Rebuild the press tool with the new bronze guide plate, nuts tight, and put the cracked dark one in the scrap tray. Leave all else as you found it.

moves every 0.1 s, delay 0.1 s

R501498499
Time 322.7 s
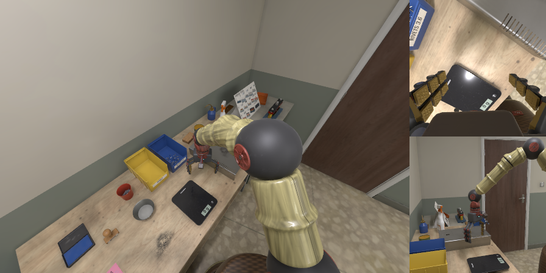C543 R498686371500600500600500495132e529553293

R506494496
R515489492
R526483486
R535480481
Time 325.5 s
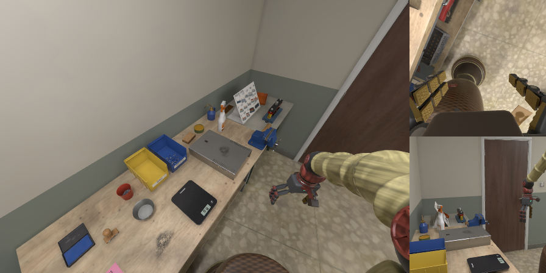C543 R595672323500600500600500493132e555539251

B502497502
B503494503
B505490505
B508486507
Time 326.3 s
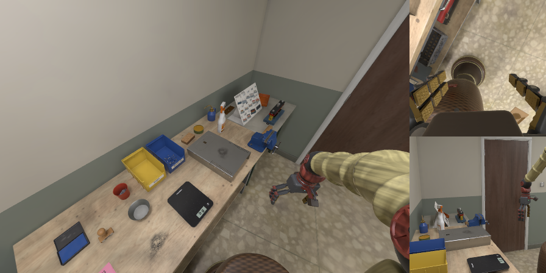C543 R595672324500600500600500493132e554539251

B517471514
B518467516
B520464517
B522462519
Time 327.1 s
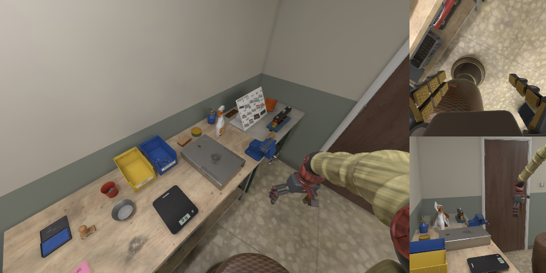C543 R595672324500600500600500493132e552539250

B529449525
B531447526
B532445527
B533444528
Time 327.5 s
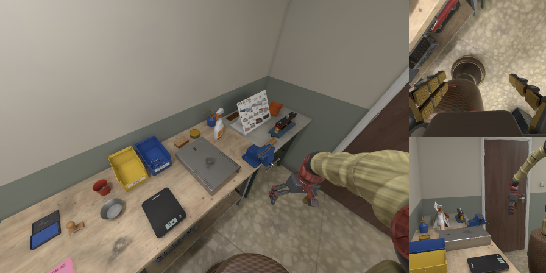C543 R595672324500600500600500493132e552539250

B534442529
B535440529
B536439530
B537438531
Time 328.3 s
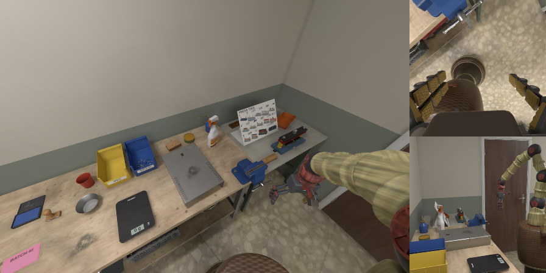C543 R595672324500600500600500493132e551539250

B539434533
B539433533
B539433533
B540433533
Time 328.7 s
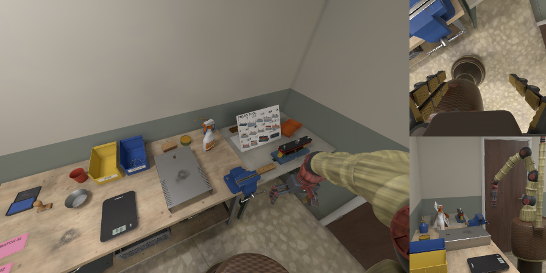C543 R595672324500600500600500493132e551539250

B540434533
B539434532
B538435532
B538435532
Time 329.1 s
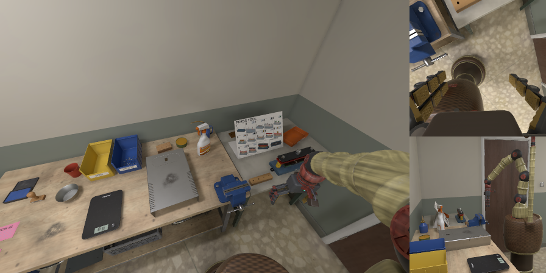C543 R595672324500600500600500493132e551539250

B538436532
B537437531
B536439530
B536440530
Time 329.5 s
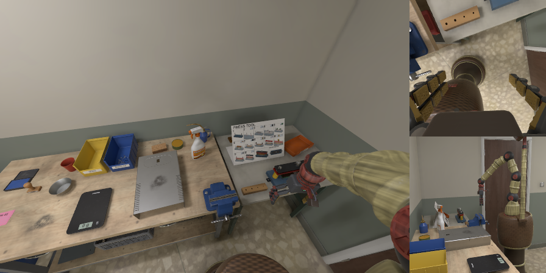C543 R595672324500600500600500493132e551539250

B535441529
B533443528
B532445527
B531447527
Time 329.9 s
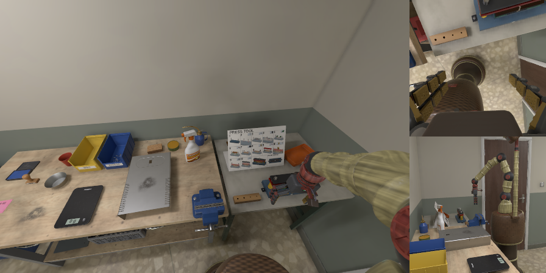C543 R595672323500600500600500493132e551539250

B530449526
B529451524
B527453523
B526455522
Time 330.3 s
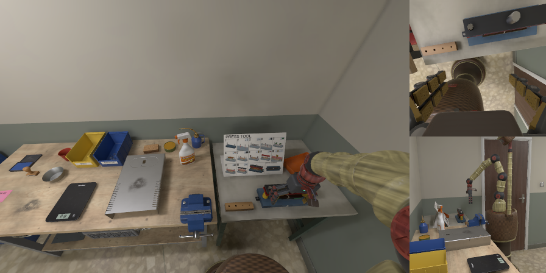C543 R595672323500600500600500493132e552539250

B524458520
B522461519
B521464518
B519467516
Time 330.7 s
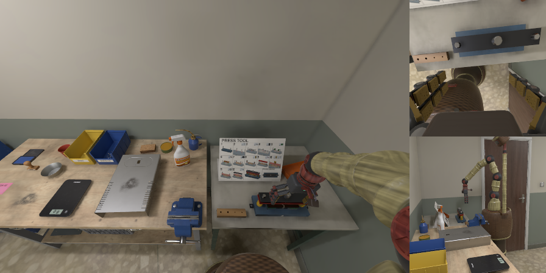C543 R595672323500600500600500493132e552539250

B517469515
B516472514
B514476512
B512479510
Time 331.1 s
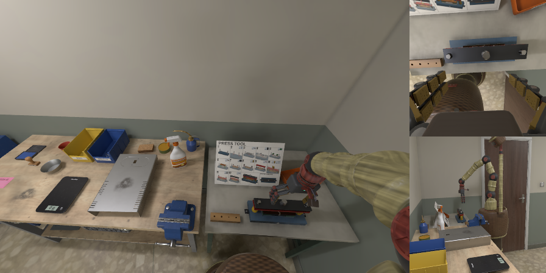C543 R595672323500600500600500493132e553539250

B510482509
B508485507
B506489505
B505492504
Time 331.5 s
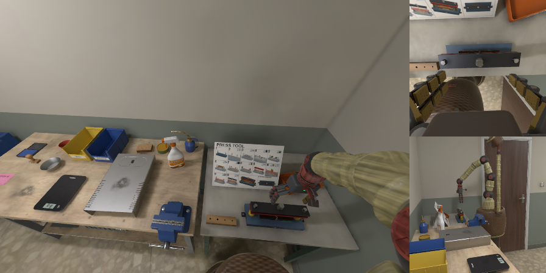C543 R595672323500600500600500493132e553539251

hold
hold
hold
hold
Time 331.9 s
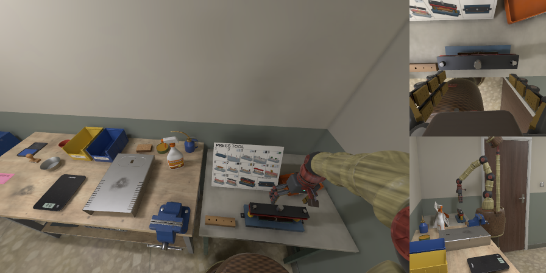C543 R595672323500600500600500493132e554539251

hold
hold
R501505500500517500460
R500511500500535500460
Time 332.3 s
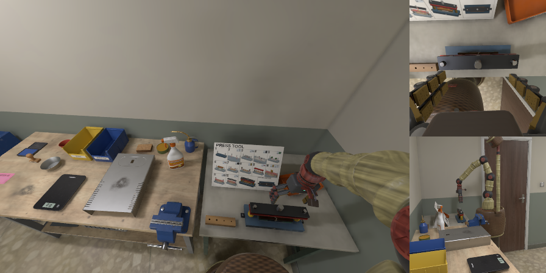C543 R595672324500600500599500490132e555539251

R500514501500543500460
R501513501500544500500
R501513501501544500460
R500514500501543500460
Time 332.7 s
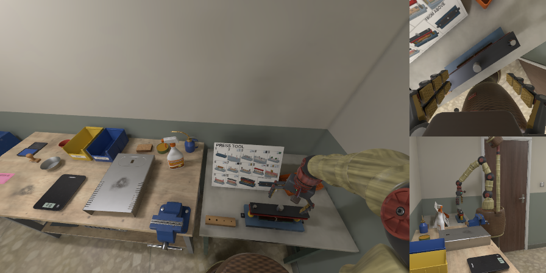C543 R595678324500600500573500432120e557540256

R500514500500543500460
R500513501500543500460
R501512501500542499466
R500511500500537500500
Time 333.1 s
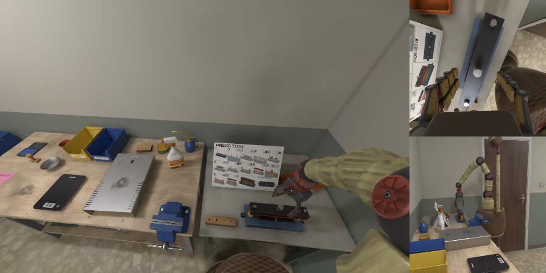C543 R595685325499600500517500402084e559541260

R500506500500522500500
R500501499
hold
R499498498501500500500
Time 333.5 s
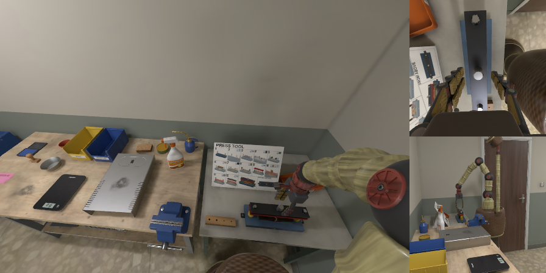C543 R596688325499600500490500400064e561542263

hold
R500499499
hold
hold
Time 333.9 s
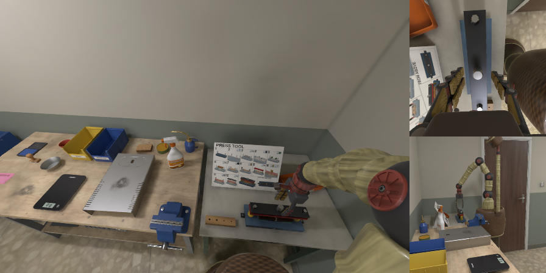C543 R596688325499600500490500401063e561542263

R500498499
R500497499
hold
hold
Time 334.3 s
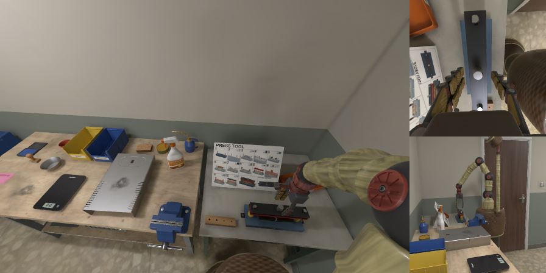C543 R596688325499600500490500401064e561542262

hold
R500509498
R499519498
R499522499
R500518499500500499473
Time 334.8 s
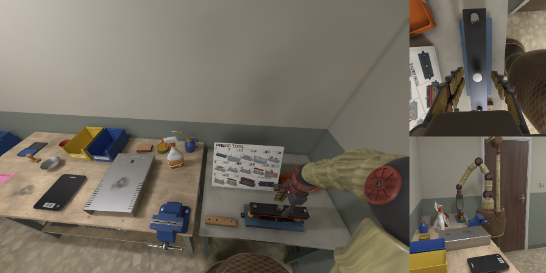C543 R596692325499600500490500401064e562543265

R500511499
R499504498
R499500498
hold
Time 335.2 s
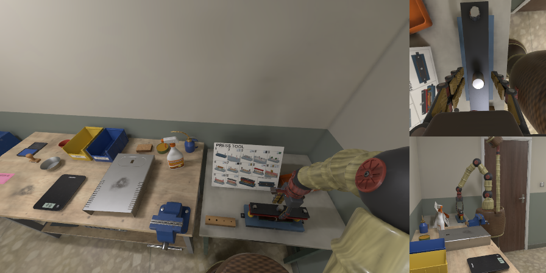C543 R595698325500600500490500401063e564545269

hold
hold
R500499499
hold
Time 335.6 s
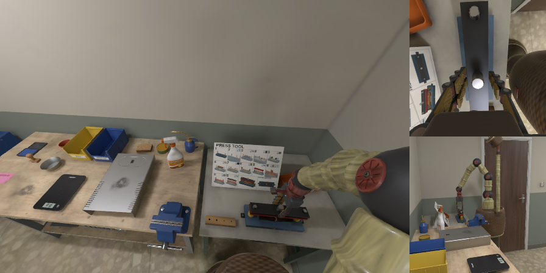C543 R595698325500600500490500401049e564545269

hold
R500492499
R500486499
R500479499
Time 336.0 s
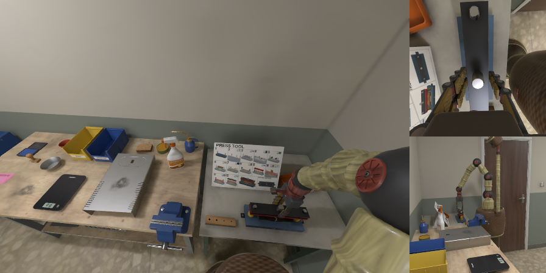C543 R595697325500600500490500400049e564545269

R500475499
R500473499
R500476499
R500484500
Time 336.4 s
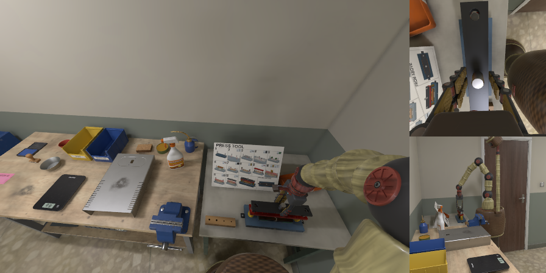C543 R595690324500600500490500400049e561543263

hold
hold
hold
R490494505
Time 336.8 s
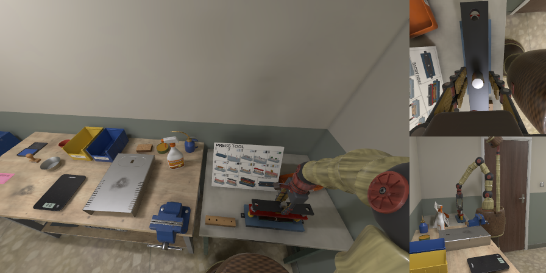C543 R595687325500600500490500401049e560542262

R479494512
R468494521
R461494526
R457494529
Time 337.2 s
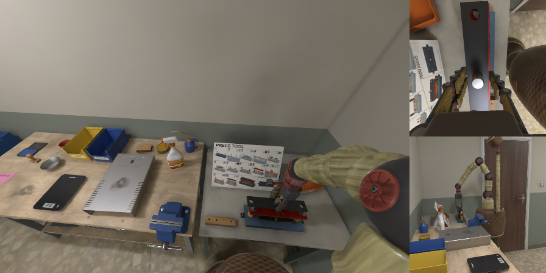C543 R588687330501600500489500401049e558542264

R456495529
R456496529
R457498529
R461505526
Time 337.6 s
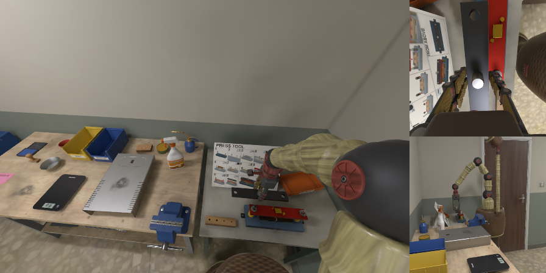C543 R570688342501600499490500401049e555544270

R468514522
R477526515
R485535510
R493543504
